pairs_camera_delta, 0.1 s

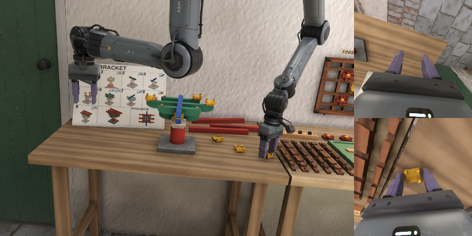R 355 137 1205, -7 95 32, -77 15 -61, 53. L -317 -63 1054, -7 95 32, -100 -5 -7, 49. Base. Camera 508, 7 -95 -32

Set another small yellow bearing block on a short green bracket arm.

R: position x=+0 y=+5 z=+2 grip=-40 | base forward=+0 left=+0 turn_left=+0.0
